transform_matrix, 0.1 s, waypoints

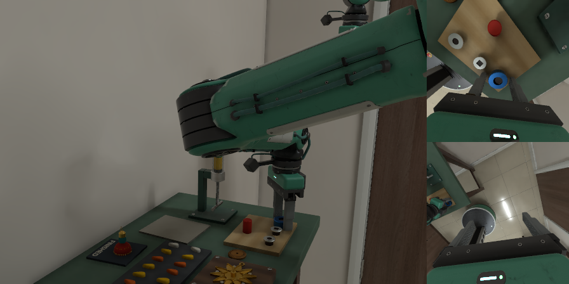R 500 -423 363, 0 0 -100, 0 -100 0, 110. L 509 -78 24, 0 0 -100, 76 -65 0, 53. Base. Camera 85 755 413, 59 -78 -22, -79 -61 2
right matrix: 1.000 0.000 -0.002 0.500 0.000 -1.000 0.002 -0.423 -0.002 -0.002 -1.000 0.363; gripper: 0.110
left matrix: 0.645 0.764 -0.002 0.509 0.764 -0.645 0.004 -0.078 0.001 -0.004 -1.000 0.024; gripper: 0.053
base: 0.000 0.000 0.000

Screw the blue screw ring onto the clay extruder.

right matrix: 1.000 0.000 -0.001 0.500 0.000 -1.000 0.001 -0.423 -0.001 -0.001 -1.000 0.363
left matrix: 0.644 0.765 -0.004 0.509 0.765 -0.644 -0.001 -0.078 -0.003 -0.002 -1.000 0.025; gripper: 0.037
